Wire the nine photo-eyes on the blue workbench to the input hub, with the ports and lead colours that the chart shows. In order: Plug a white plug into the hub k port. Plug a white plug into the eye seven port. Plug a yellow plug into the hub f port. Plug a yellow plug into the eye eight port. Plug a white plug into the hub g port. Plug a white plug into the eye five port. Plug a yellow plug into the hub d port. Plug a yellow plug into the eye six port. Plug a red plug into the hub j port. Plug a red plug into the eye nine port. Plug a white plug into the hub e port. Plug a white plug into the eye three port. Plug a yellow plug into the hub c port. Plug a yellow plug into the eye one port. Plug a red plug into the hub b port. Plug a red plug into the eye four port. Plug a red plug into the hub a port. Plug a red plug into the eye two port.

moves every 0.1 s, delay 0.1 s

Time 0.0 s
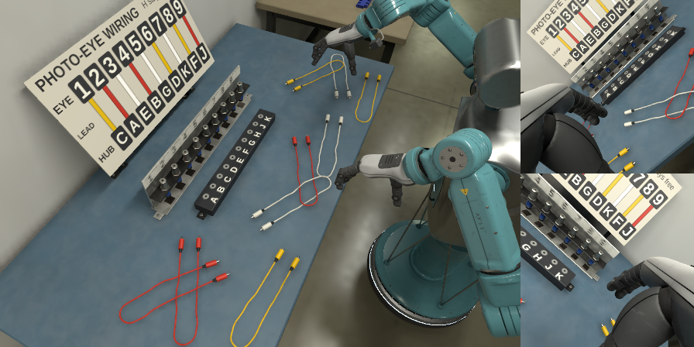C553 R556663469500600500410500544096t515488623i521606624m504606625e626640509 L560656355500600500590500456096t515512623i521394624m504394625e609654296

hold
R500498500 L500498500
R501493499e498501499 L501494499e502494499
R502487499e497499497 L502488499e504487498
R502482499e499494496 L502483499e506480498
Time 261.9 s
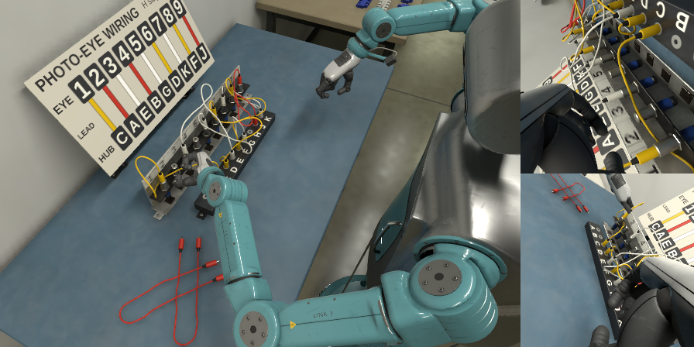C553 R555677452500600500406500466014t517527606i518567607m506543574e648626470 L452683389412544517481500402014t517473606i518433607m506456572e506666288

L504495499
hold
L500500500
hold
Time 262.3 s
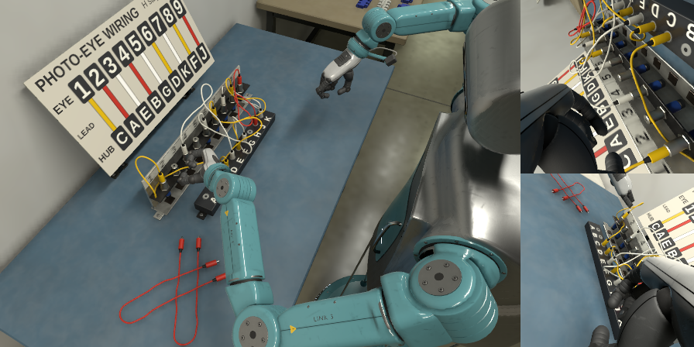C553 R555677452500600500406500466014t517527606i518567607m506543574e648626470 L454680389412544517481500402014t517474606i518433607m506457574e506666288

B503503500
B510510500
B521521500
B531530500
B537536500
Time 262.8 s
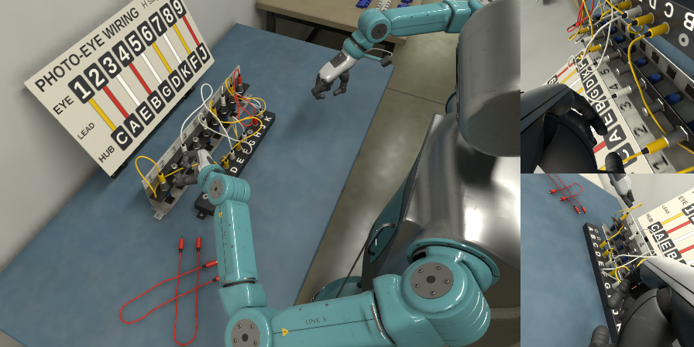C553 R547677450499600500406499466014t517527606i518567607m506543574e637626466 L446680386412544517481500402014t517474606i518433607m506457574e494666284

B539539500
B538538500
B534534500
B526526500
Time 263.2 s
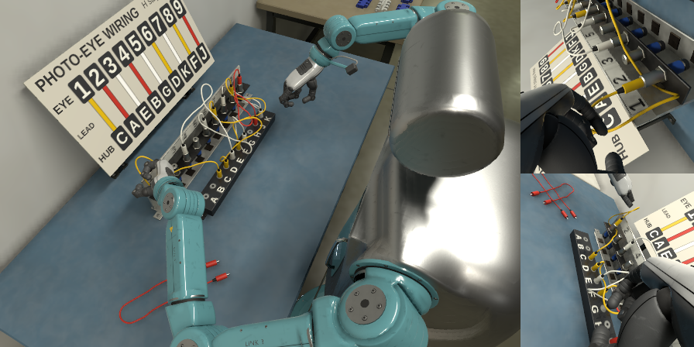C553 R523677442500600500406500466014t517527606i518567607m506543574e614626458 L422681378412545517481500402014t517474606i518433607m506457574e472666276

B516516500
hold
hold
hold
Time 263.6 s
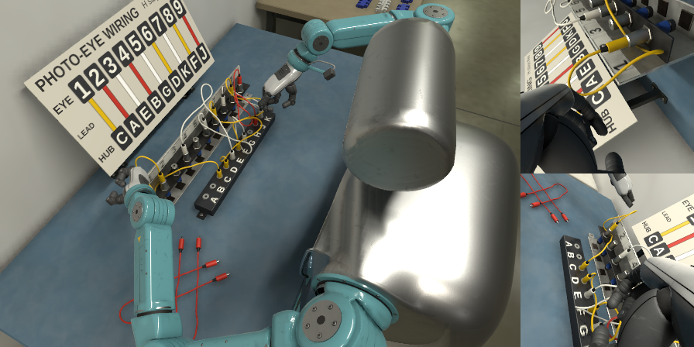C553 R515677439500600500406500466014t517527606i518567607m506543574e609626457 L414681375412545517481500402014t517474606i518433607m506457574e466666274

hold
hold
hold
hold
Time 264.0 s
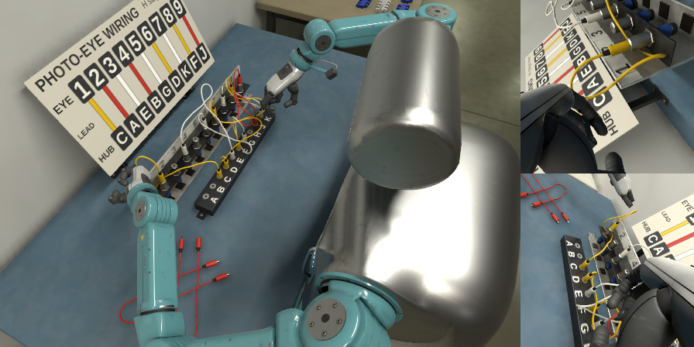C553 R516677439500600500406500466014t517527606i518567607m506543574e609626457 L414681375412545517481500402014t517474606i518433607m506457574e467666275

L504502497499498495500
L507505494498496489500
L512507490497494481500
L516510486497492475500
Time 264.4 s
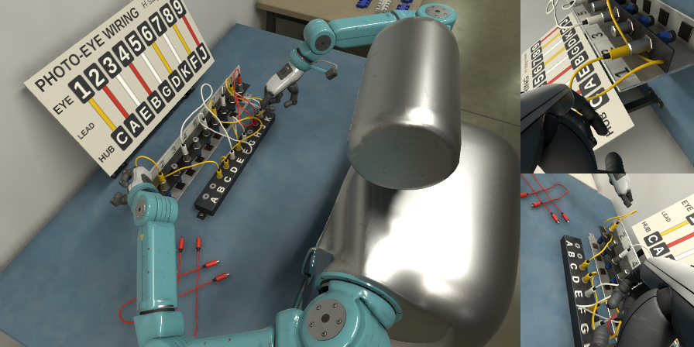C553 R516677439500600500406500466014t517527606i518567607m506543574e609626457 L416682374415551514484500401014t517474606i518433607m506457574e466666275

L518512484497491472500
L520513483498491470500
L521513481499491470500
L522514480500491471500
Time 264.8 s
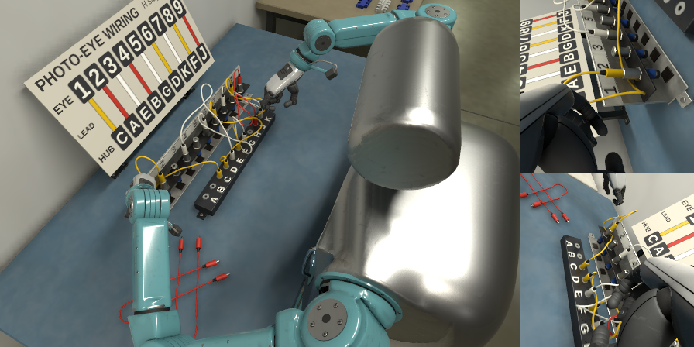C553 R516677439500600500406500466014t517527606i518567607m506543574e609626457 L426689366446584501498500400014t517474606i518433607m506457574e465664273

L522515479501491471500
L521515478502490470500
L521516478503490470500
L522516478504491471500
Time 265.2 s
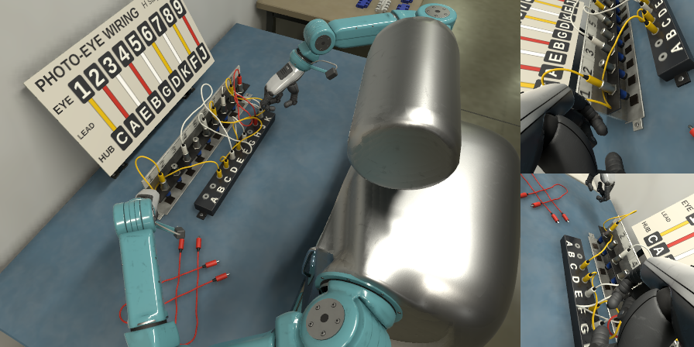C553 R516677439500600500406500466014t517527606i518567607m506543574e609626457 L437696356488599499513500401014t517474606i518433607m506457574e468667267

L523518477505491472500
L523521476506491472500
L525527475507491472500
L525530474508491473500
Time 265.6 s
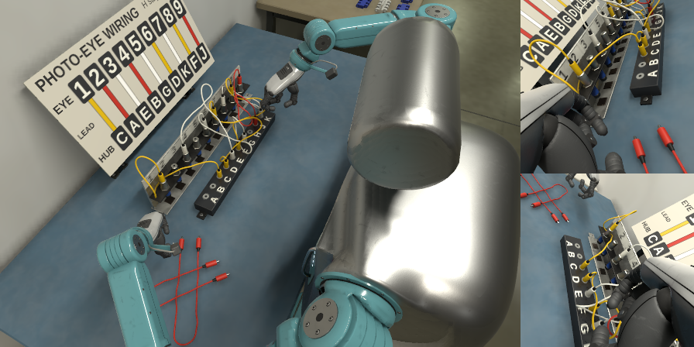C553 R516677439500600500406500466014t517527606i518567607m506543574e609626457 L449704347530595508526500404014t517474606i518433607m506457574e475673256

L521525479507493479500
L515518486505495486500
L507510493502498493500
hold
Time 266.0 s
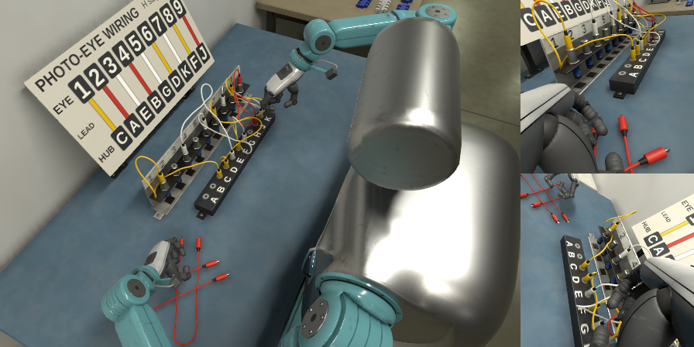C553 R516677439500600500406500466014t517527606i518567607m506543574e609626457 L458713339553582521536500407014t517474606i518433607m506457574e483677249

L500500500500500500500
hold
L501500500
L504503501
